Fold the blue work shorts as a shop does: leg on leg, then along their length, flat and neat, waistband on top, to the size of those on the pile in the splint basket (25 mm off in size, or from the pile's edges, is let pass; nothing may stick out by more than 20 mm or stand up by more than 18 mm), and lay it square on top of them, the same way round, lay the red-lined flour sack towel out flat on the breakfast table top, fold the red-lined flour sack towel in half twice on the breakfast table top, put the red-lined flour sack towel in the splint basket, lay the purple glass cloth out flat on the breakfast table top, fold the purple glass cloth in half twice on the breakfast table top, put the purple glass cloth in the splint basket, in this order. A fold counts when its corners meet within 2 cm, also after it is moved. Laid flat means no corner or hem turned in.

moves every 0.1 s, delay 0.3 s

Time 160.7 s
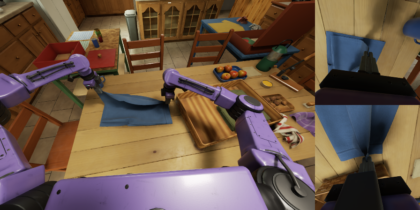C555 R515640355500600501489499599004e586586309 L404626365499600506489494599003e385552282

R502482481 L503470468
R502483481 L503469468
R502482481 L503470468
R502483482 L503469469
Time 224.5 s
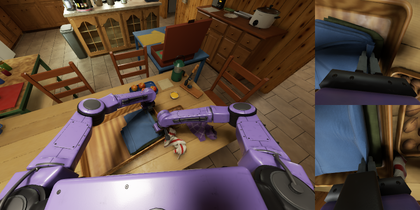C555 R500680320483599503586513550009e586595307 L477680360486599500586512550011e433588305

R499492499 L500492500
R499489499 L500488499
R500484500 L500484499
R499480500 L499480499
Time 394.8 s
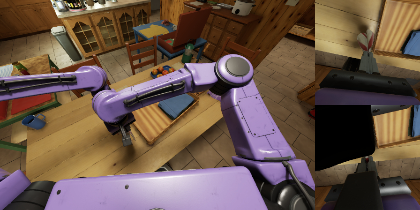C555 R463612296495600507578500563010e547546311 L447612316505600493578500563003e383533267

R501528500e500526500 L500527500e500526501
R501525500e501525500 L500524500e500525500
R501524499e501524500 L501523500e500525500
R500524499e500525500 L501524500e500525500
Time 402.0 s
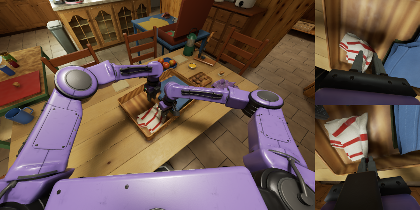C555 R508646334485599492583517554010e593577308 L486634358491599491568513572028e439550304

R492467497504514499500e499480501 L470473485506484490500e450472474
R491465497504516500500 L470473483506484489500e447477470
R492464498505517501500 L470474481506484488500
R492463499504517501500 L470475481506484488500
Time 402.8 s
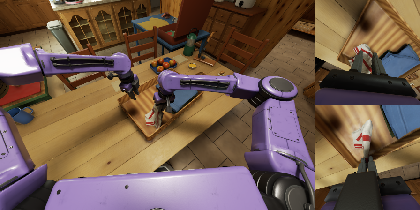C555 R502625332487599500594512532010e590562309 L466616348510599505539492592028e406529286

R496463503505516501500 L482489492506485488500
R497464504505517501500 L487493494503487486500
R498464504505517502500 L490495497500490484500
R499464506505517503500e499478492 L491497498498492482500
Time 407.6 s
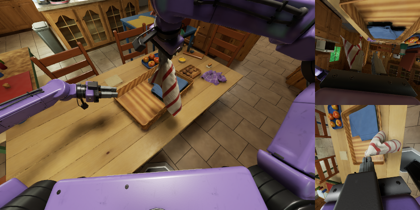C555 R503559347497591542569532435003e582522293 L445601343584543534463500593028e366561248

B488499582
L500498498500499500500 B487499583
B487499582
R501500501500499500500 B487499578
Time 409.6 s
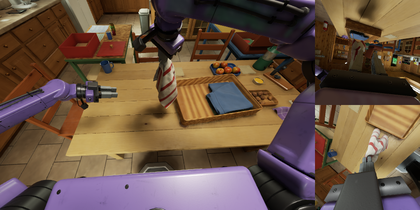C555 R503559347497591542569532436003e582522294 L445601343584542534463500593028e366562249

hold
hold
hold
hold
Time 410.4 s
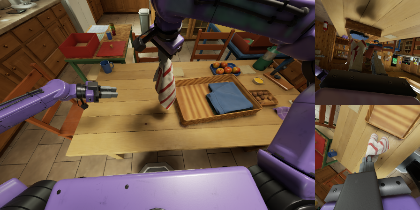C555 R503559347497591542569532436003e582522294 L445601343584542534463500593028e366562249

hold
hold
hold
hold
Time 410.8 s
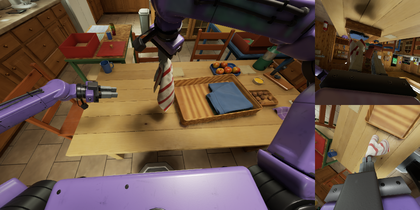C555 R503559347497591542569532436003e582522294 L445601343584542534463500593028e366562249

hold
hold
hold
hold
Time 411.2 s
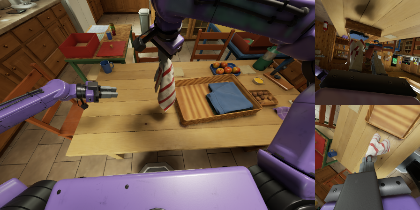C555 R503559347497591542569532436003e582522294 L445601343584542534463500593028e366562249

hold
hold
hold
hold
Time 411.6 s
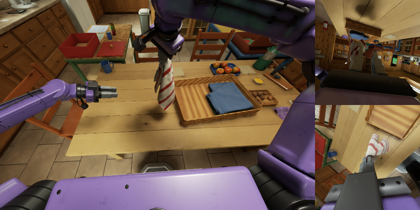C555 R503559347497591542569532436003e582522294 L445601343584542534463500593028e366562249

hold
hold
hold
hold
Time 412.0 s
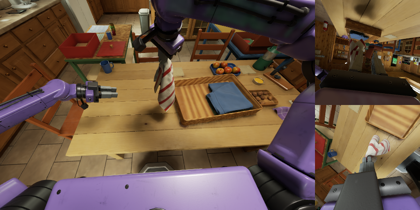C555 R503559347497591542569532436003e582522294 L445601343584542534463500593028e366562249

hold
hold
hold
hold
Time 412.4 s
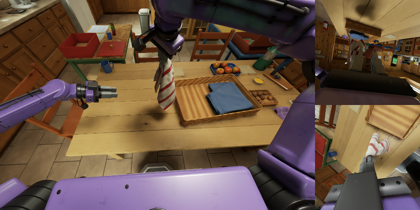C555 R503559347497591542569532436003e582522294 L445601343584542534463500593028e366562249

hold
hold
hold
hold
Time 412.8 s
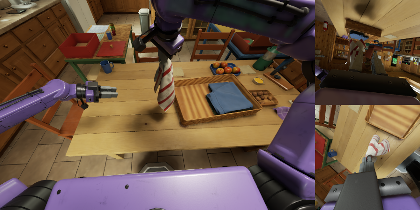C555 R503559347497591542569532436003e582522294 L445601343584542534463500593028e366562249

hold
hold
hold
hold
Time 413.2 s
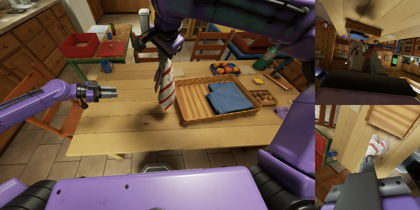C555 R503559347497591542569532436003e582522294 L445601343584542534463500593028e366562249

hold
hold
hold
hold
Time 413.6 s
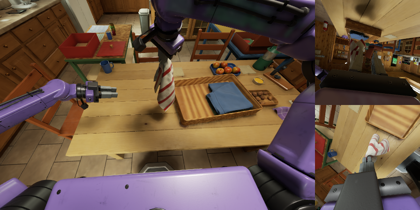C555 R503559347497591542569532436003e582522294 L445601343584542534463500593028e366562249

hold
hold
hold
hold
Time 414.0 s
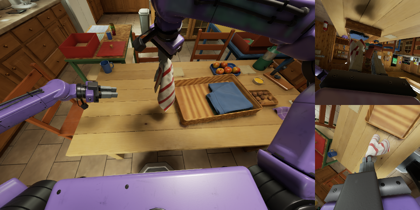C555 R503559347497591542569532436003e582522294 L445601343584542534463500593028e366562249

hold
hold
hold
hold
hold
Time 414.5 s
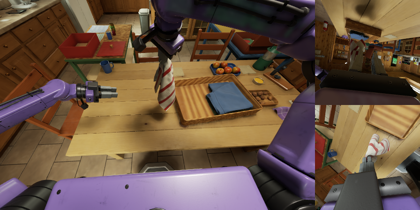C555 R503559347497591542569532436003e582522294 L445601343584542534463500593028e366562249

hold
hold
hold
hold
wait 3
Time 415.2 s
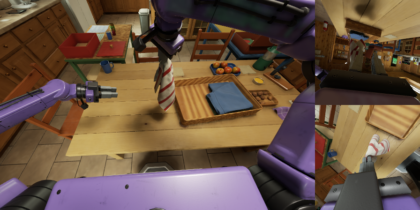C555 R503559347497591542569532436003e582522294 L445601343584542534463500593028e366562249

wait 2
L508497503500502499500
L517493507501504497500
L529489511501507496500
L535487514501509495500
L539485515501510495500
L539485515502510494500
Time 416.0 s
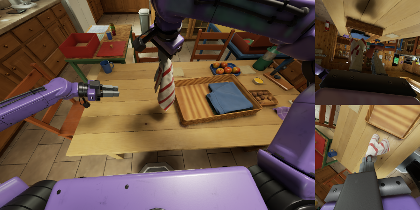C555 R503559347497591542569532436003e582522294 L448600345586541532465501594028e367560251

L539484515502510494500
L539485515502510494500
L539484515501510494500
L538485514501510494500
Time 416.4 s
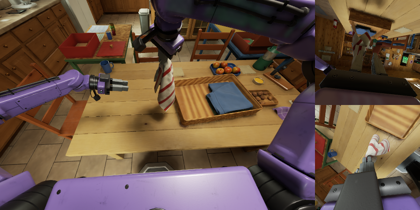C555 R503559347497591542569532436003e582522294 L461595350591535521477501597028e372556264

L531487512501508495500
L522491508501505496500
L511495505501502498500
L504498501
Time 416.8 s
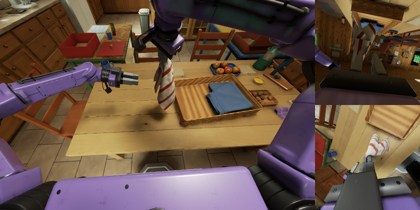C555 R503559347497591542569532436003e582522294 L475590355596528510490501599028e380555277

hold
hold
L500500500
hold
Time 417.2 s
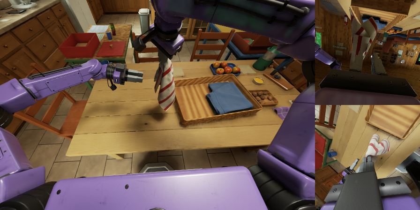C555 R503559347497591542569532436003e582522294 L479588357596526507493500600028e384556283

hold
hold
hold
hold
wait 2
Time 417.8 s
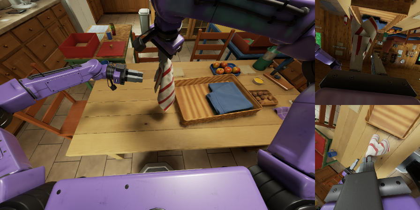C555 R503559347497591542569532436003e582522294 L479588357596526507493500600028e384556282

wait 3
L505502502500500499500
L511504504500500497500
L519506505500500495500
L523508506500500494500
L526508505501500495500
L527507504501500496500
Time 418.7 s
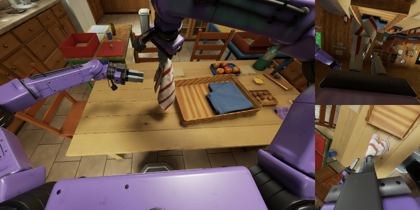C555 R503559347497591542569532436003e582522294 L480588357597524507493500600028e385556284

L527506503
L527505502
L522504501
L516503500
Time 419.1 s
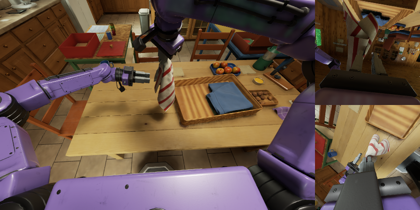C555 R503559347497591542569532436003e582522293 L489591359598518507493500600028e389560288

L508501500
L503500500
hold
hold
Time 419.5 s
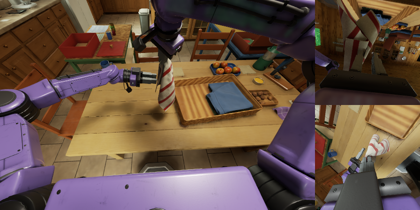C555 R503559347497591542569532436003e582522294 L497593360598518507493500600028e393562292

hold
hold
hold
L500500500
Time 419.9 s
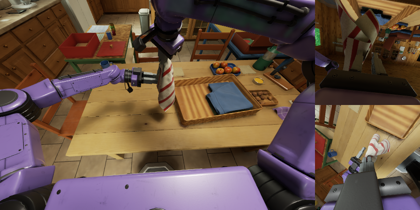C555 R503559347497591542569532436003e582522294 L498593360598518507493500600028e394562292

hold
hold
hold
hold
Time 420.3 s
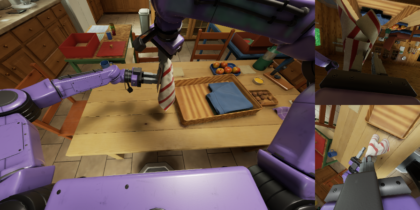C555 R503559347497591542569532436003e582522294 L498593360598518507493500600028e393562292

hold
hold
hold
hold
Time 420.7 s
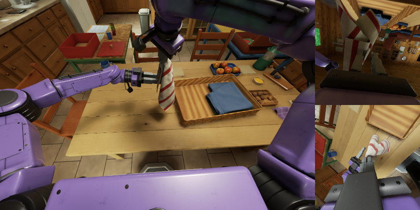C555 R503559347497591542569532436003e582522294 L498593360598518507493500600028e393562292

hold
hold
hold
hold
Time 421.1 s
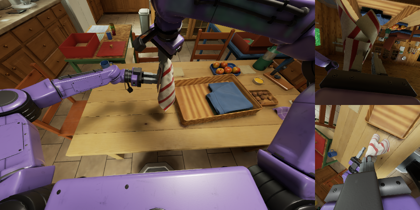C555 R503559347497591542569532436003e582522294 L498593360598518507493500600028e393562292

hold
hold
hold
hold
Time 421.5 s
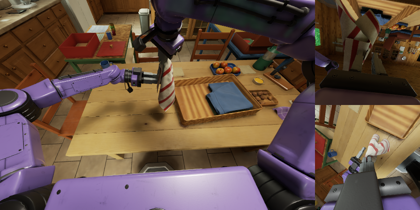C555 R503559347497591542569532436003e582522294 L498593360598518507493500600028e393562292

hold
hold
hold
hold
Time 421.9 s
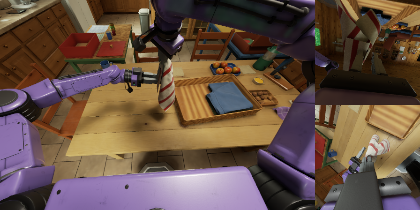C555 R503559347497591542569532436003e582522294 L498593360598518507493500600028e393562292

hold
hold
hold
hold
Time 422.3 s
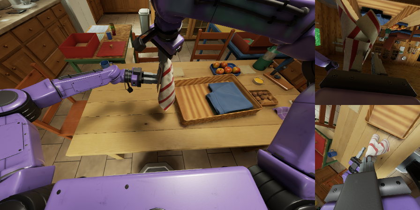C555 R503559347497591542569532436003e582522294 L498593360598518507493500600028e393562292

hold
hold
L503500500
L507501501
L509501502
L509502502
L506501502
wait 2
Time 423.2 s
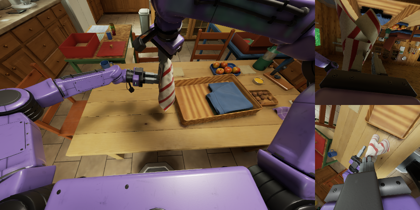C555 R503559347497591542569532436003e582522294 L500593361598518507493500600028e395562293

hold
hold
hold
hold
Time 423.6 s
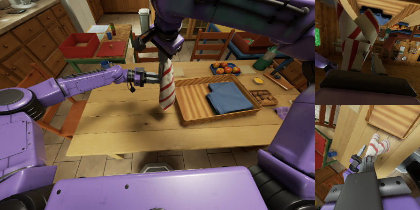C555 R503559347497591542569532436003e582522294 L501593361598518507493500600028e396562294

hold
hold
hold
hold
hold
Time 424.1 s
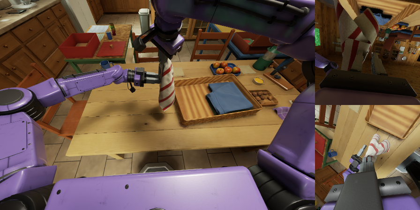C555 R503559347497591542569532436003e582522294 L501593361598518507493500600028e396562294

hold
hold
hold
L501500498500500500492
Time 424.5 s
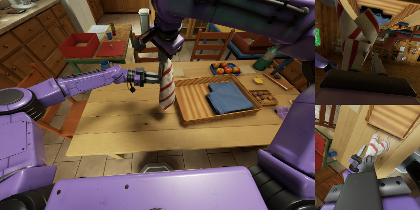C555 R503559347497591542569532436003e582522294 L501593361598518507493500600028e396562294

L501500497
L502500496500500500492
L501500496
L501500497500500500495
L500500497
L500499498500500500497
